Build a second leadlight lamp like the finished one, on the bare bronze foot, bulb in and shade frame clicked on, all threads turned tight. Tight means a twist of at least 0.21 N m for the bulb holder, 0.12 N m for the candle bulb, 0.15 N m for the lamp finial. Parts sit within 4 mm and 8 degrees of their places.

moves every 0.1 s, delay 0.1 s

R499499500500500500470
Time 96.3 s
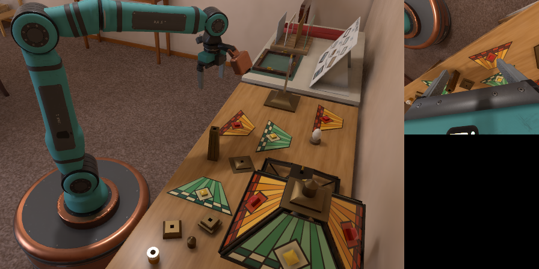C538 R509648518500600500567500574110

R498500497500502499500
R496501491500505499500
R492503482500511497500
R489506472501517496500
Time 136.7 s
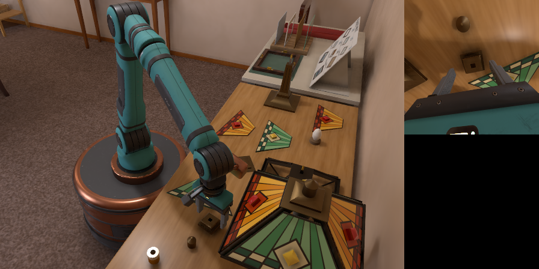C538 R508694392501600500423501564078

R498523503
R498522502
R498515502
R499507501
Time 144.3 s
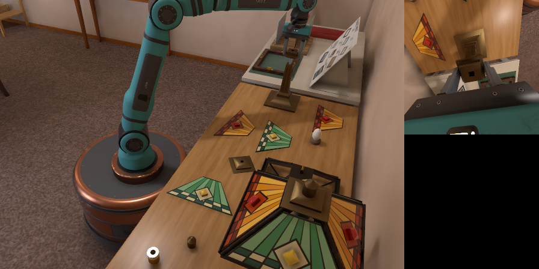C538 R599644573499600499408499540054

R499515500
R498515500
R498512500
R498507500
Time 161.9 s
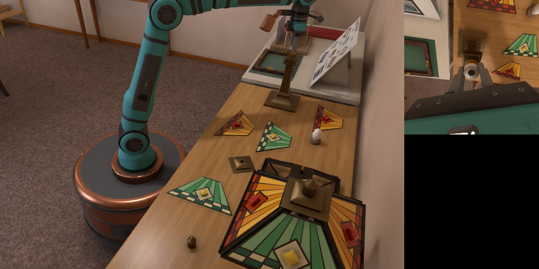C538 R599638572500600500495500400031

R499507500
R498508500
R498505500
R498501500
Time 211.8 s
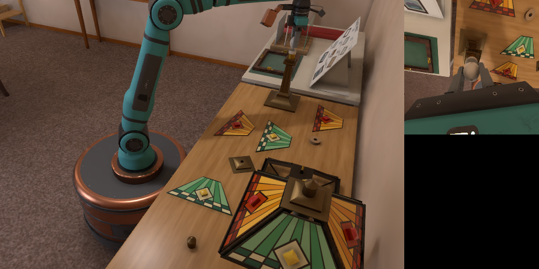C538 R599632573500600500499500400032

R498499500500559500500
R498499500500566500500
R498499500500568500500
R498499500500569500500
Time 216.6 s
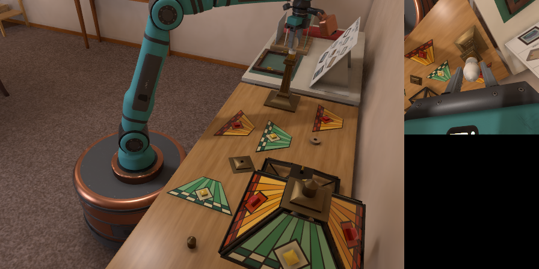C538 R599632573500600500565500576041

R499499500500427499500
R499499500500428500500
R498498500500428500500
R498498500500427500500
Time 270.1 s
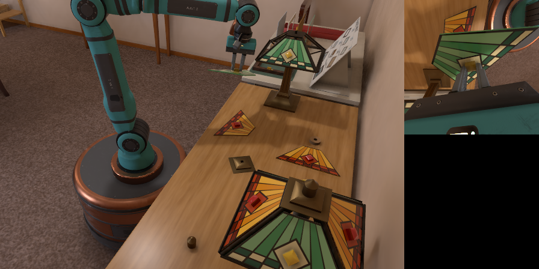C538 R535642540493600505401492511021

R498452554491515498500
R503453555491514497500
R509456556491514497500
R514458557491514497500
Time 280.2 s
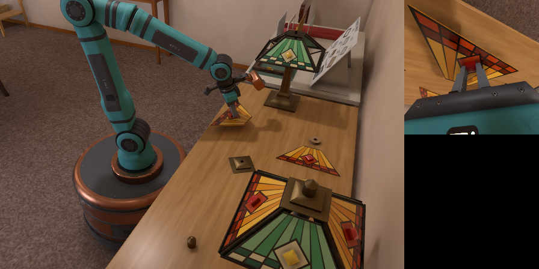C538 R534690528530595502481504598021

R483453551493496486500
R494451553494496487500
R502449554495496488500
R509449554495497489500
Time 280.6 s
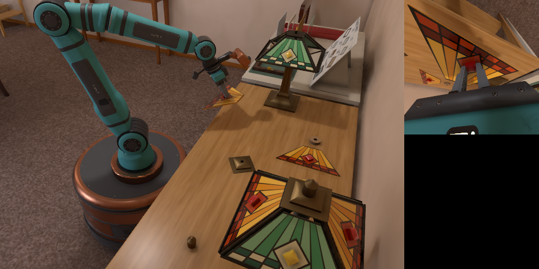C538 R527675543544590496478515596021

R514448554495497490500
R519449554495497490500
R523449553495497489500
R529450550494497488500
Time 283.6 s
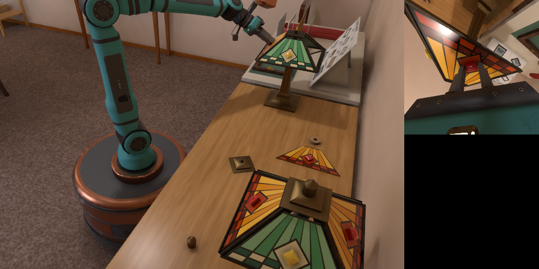C538 R578632583581556483483550585037

hold
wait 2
R490493501
R481487500500501500509
R470482486504505502500
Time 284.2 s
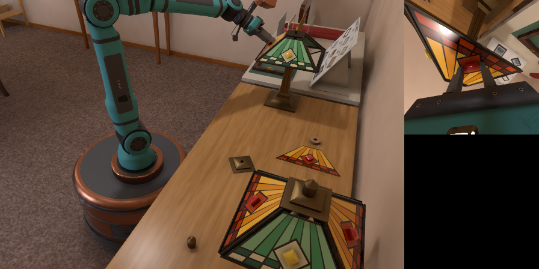C538 R578632583581556483483550585037

R464482469508509503500
R462486452512513505500
R463489442513516505500
R470494439514518506500
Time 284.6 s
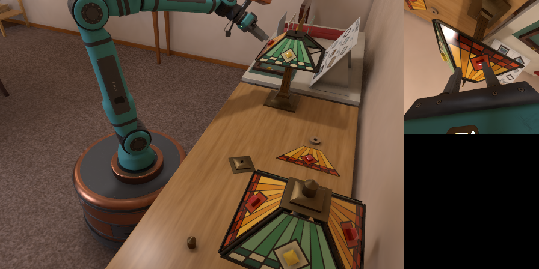C538 R569627577579559481487545588046

R477499439514520505500
R487506438514520505500
R496512437513521505500
R506520436512521505500
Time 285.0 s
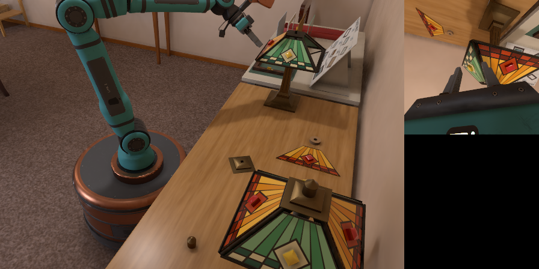C538 R560626555570568476506528596046

R515526436511521504500
R522531438510521503500
R526533440509521503500
R528535442508521503500
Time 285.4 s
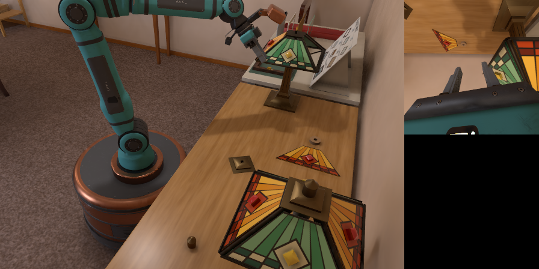C538 R563633537561574471524517596046

R530536443508522503500
R530538444507522502500
R531539445507523502500
R531540446506522501500
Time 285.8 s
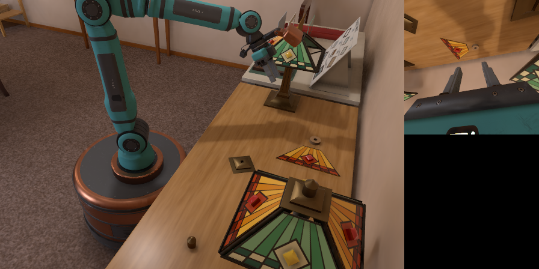C538 R573646516549580465548508587046

R531540447505522501500
R531541447504522501500
R531542448504522501500
R531542449503523500500
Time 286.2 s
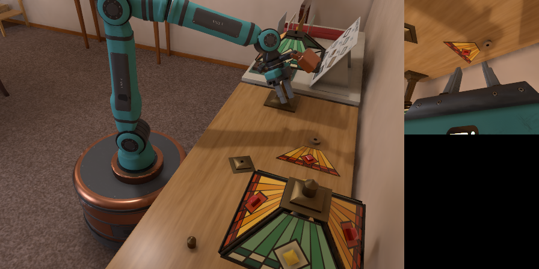C538 R584659499538583460568503573046

R530543450503523500500
R530542450502523499500
R529543451501522499500
R525545456500519499500
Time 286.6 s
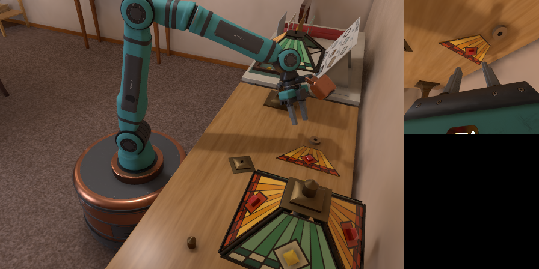C538 R594673483527585455585501553046

R520547463500514499500
R513544473500508500500
R507537482
R503524490
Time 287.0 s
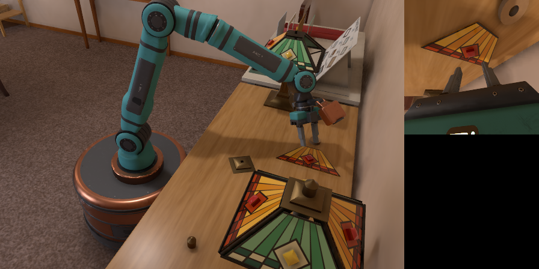C538 R602688470519585452593500537046

hold
hold
hold
hold
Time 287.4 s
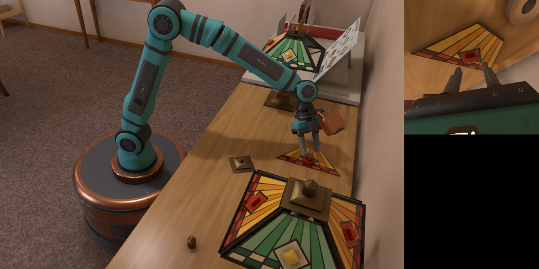C538 R603695468518585451593500536046

R500505499
R501511497500501499500
R501516496
R501515496
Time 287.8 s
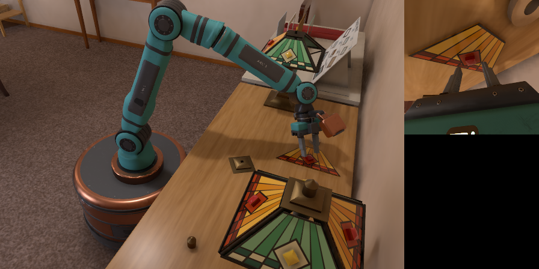C538 R604697467519585451593500536046

R500509497
hold
R499500499
R499499500499500500460
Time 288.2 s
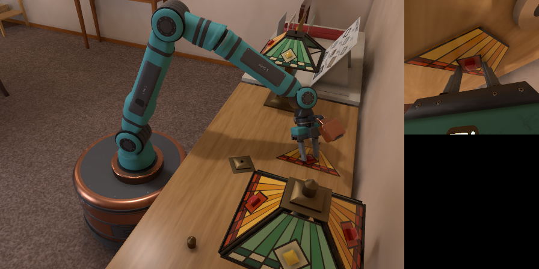C538 R604701466519585451594500535046

R499499500499500500460
R499499500500500500460
R499499500500500500478
hold
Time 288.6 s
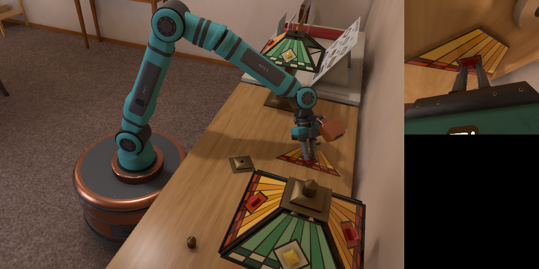C538 R604701466519585451594500535021

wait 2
R499488500
R499477502501499500500
R500461508503496503500
R500449515505491506500
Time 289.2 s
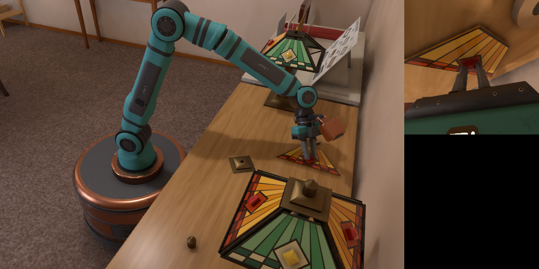C538 R604699466518585451594500535021

R501444522508487510500
R502442527510484512500
R503442530511483512500
R503441531512482511500
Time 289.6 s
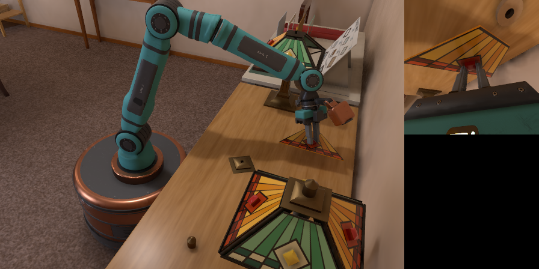C538 R605682472516590459588506547021

R504441532512481510500
R505441533513481510500
R507443535513481509500
R508446536513481509500
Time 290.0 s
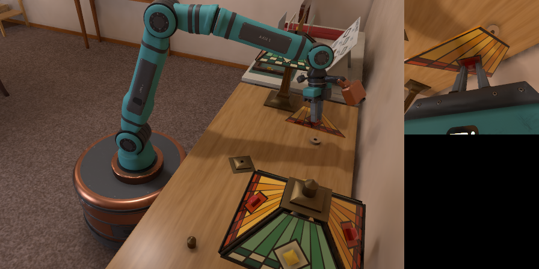C538 R606664483511596474576509565021

R510449538513480508500
R512452539513480507500
R515455541514480506500
R517458542514481505500
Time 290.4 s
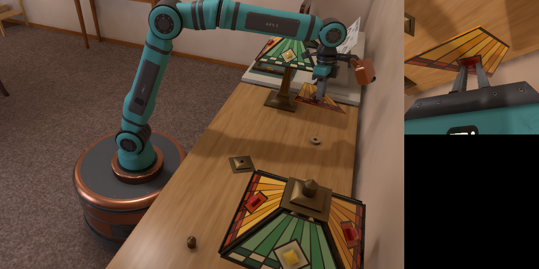C538 R609647495505599490559505581021

R520461544514481504500
R522463547514481504500
R523466551515480503500
R524469554515480503500
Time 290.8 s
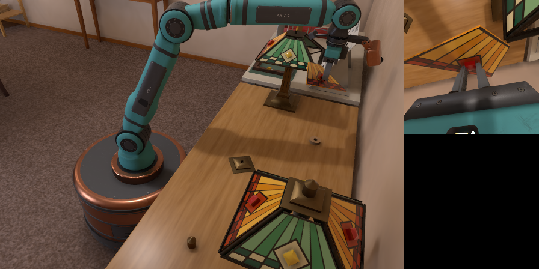C538 R615634509500600505539495592021

R522474555516480502500
R520480556516481501500
R517487556516481500500
R514493556516482499500
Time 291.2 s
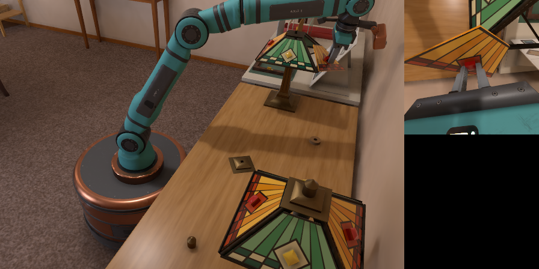C538 R623626527494598521518480596021

R512499558517482499500
R511504560517482498500
R509507558516483498500
R505509554515485497500
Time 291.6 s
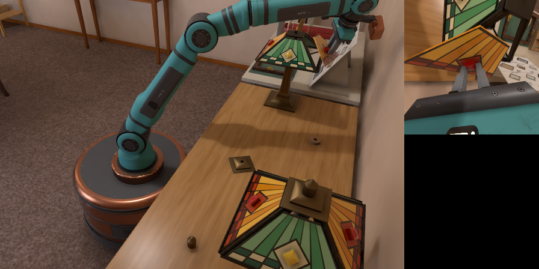C538 R627625545489592537498463593021

R498513541511490498500
R491514528
R490511514
R493506506
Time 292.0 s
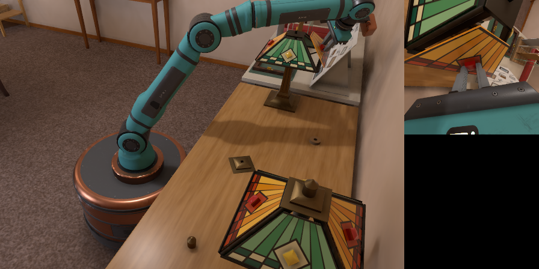C538 R628629560485587547484451586021

hold
R499499501500499500500
R499498500
hold
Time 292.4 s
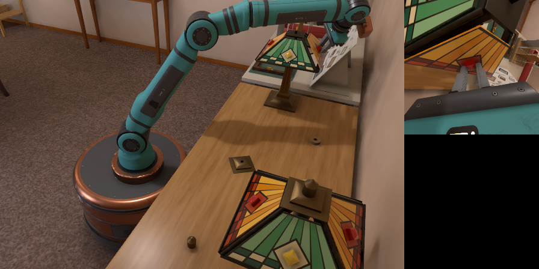C538 R626631562485587547484451585021

hold
R495500501
R492501502501501500500
R490503503
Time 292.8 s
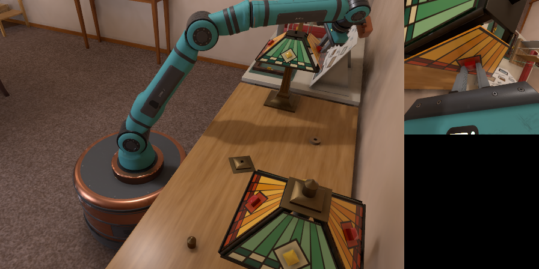C538 R626631562485587547483451585021

R490504503
hold
hold
R498500501
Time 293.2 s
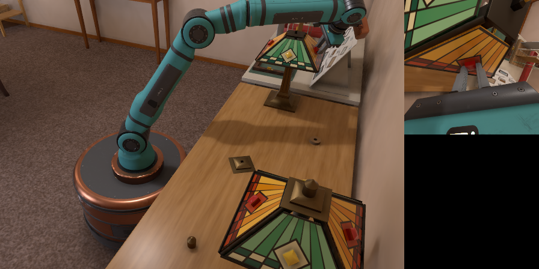C538 R623632563485587548484450585021

hold
hold
hold
R498498500500500499500
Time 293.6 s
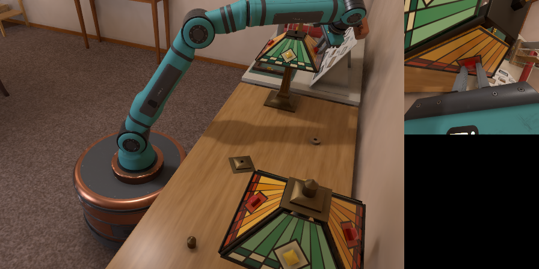C538 R624633563485586548484450585021

hold
R499498500500500500500
hold
hold
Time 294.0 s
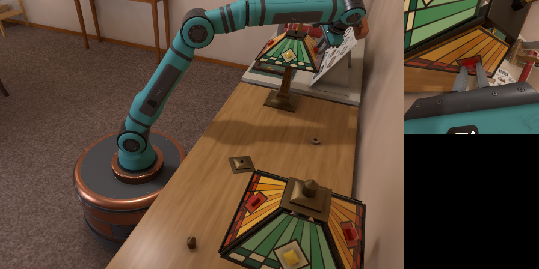C538 R623632563485587548483450585021

hold
hold
R498498500500500500516
hold
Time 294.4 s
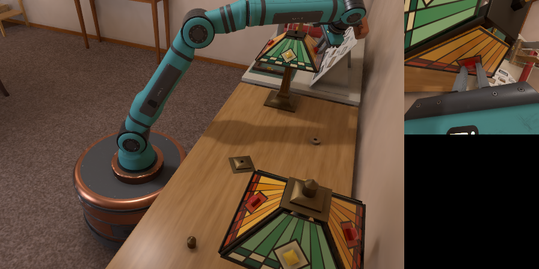C538 R624633563485587548484450585023

hold
hold
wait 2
R499491495
R499482488500500500540
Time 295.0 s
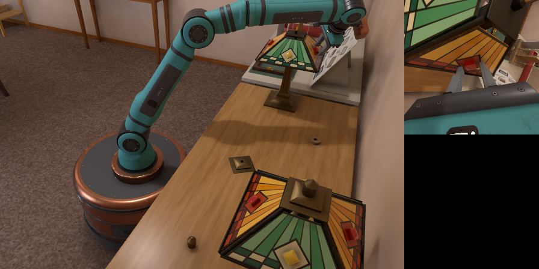C538 R623632563485587548484450585037

R493473473498500500540
R484471458496500499540
R473476446493501498519
R464485441491501498500
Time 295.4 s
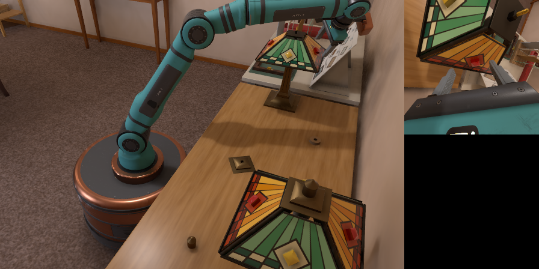C538 R622625554486588546484452586080

R459498441490501498500
R456511443490501498500
R455521446491500498500
R453527449492500498500
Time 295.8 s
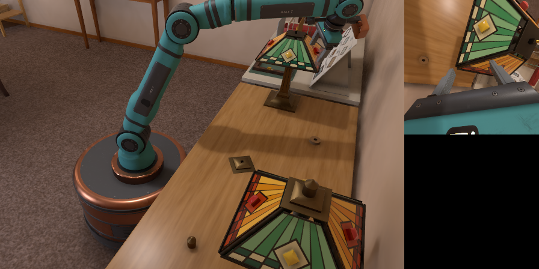C538 R609625534488592537484462591080

R453531451493500498500
R453533452493500498500
R454535454494500498500
R454537455494500499500
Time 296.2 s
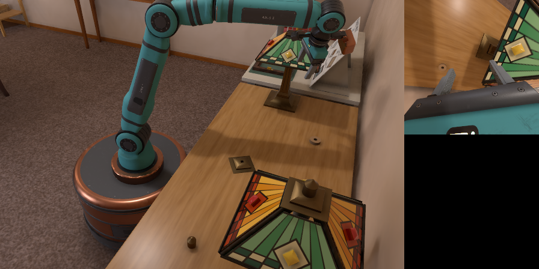C538 R597634520490595531483468593080

R454538456494501499500
R454538456494501499500
R454537456494501498500
R454538456494500498500
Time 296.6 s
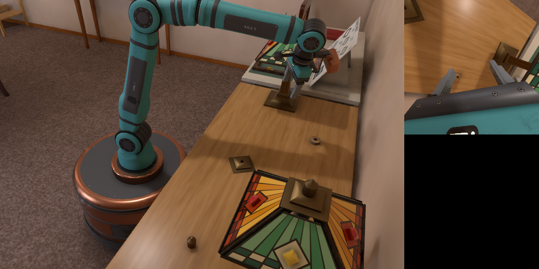C538 R580648503492597524484475595080

R454538456494500498500
R454538456493500499500
R454538456493501499500
R454537456492501498500
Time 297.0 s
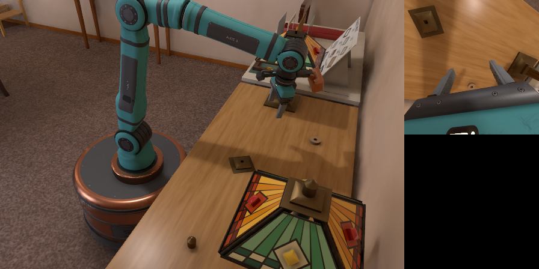C538 R566661489494598518483481597080

R453537455491501498500
R453536455490501497500
R453537455490501497500
R455538457490500497500
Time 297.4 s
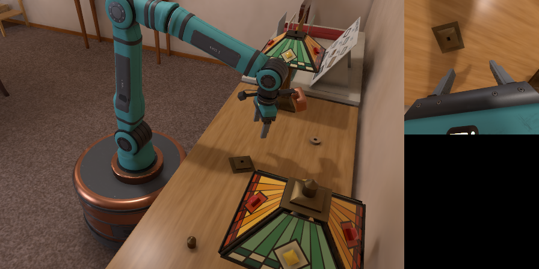C538 R553672476497599511484489598080

R461542464492500498500
R469546472494500499500
R481545483
R490539491
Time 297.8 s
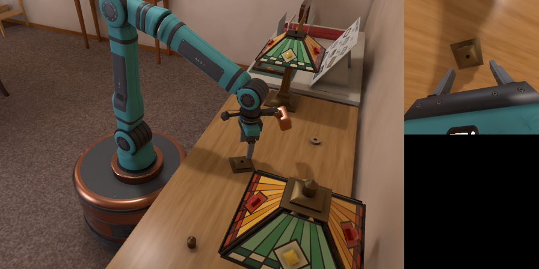C538 R540688462500600501484499599080

R496525497
hold
hold
hold
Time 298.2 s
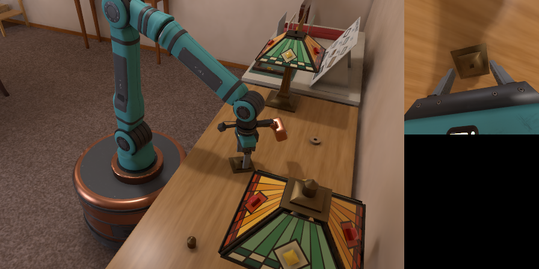C538 R538697461500600500485500599080

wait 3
R500499501
hold
hold
R500499500
hold
hold
R499505500
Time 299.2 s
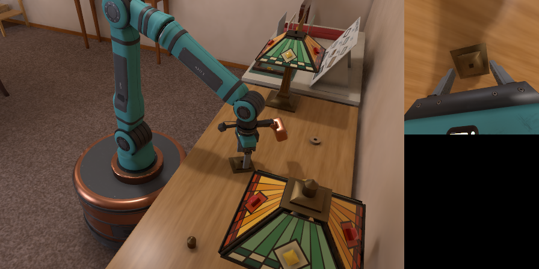C538 R538697461500600500485500599080

R499511500
R499515500499501499500
R499515500
R499510501
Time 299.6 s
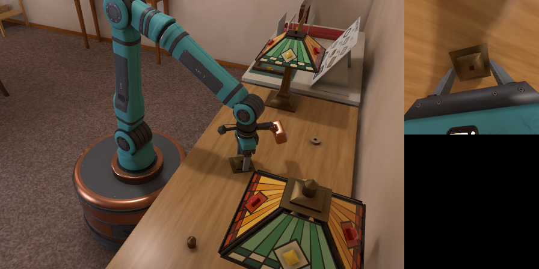C538 R539700461500600500485500599080

R499504500500500500500
R500500500
R499499500500500500460
R499499500500500500460
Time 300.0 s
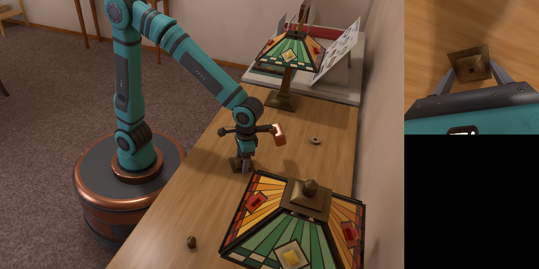C538 R538702461500600500485500599078

R499499501500500500460
R499499500500500500490
R500499500500500500490
R500499500500500500490
hold
R499499501
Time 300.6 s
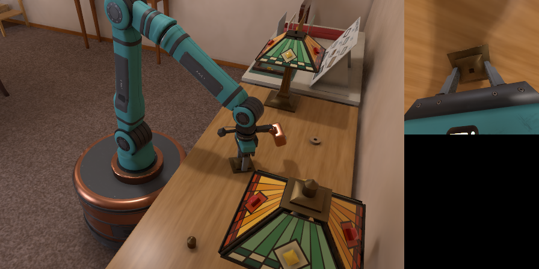C538 R539703461500600500485500599057

hold
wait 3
R500489500
R501478502
R507461510500502500500
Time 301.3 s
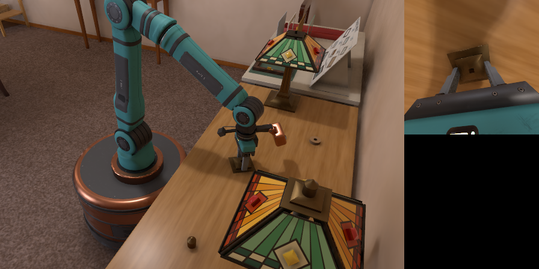C538 R539701461500600500485500599057

R513450520500504500500
R520445529500506500500
R524444534500507500500
R527445538500508499500
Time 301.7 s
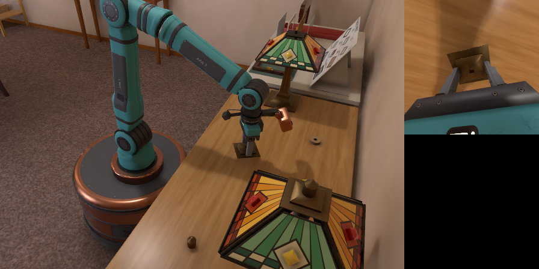C538 R543686467500600499490500599057

R528447541500509499500
R528449544500509499500
R527450546500509500500
R527451547501508500500
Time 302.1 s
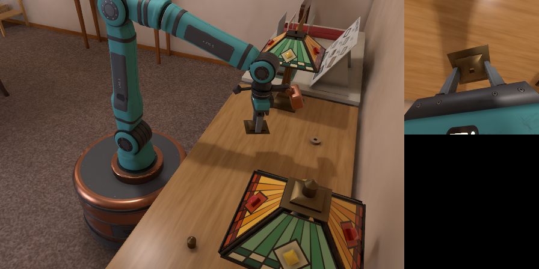C538 R552670481500600499500501600057

R527452547501508500500
R528453548501507500500
R528454549500507499500
R528454549500506499500
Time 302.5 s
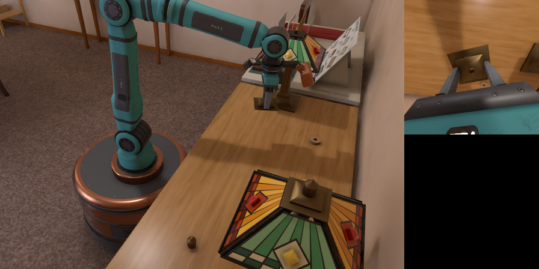C538 R561654496500600499509501600057

R527455550500506499500
R527455550501505500500
R527455550501505500500
R527456550501505500500
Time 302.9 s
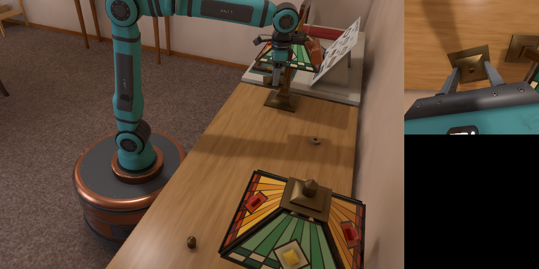C538 R570640512500600499515501599057

R527456550500505500500
R527456551500505500500
R527456551500505500500
R527457552501505500500
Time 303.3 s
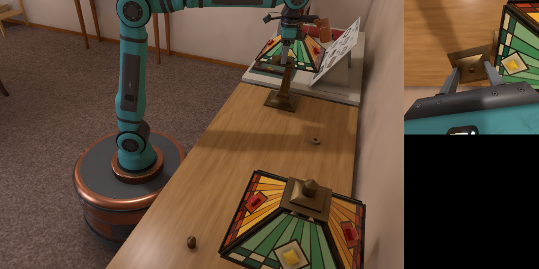C538 R579626529500600499521501598057

R527458552501505500500
R526459553501506499500
R527460553500506499500
R527462554500508500500
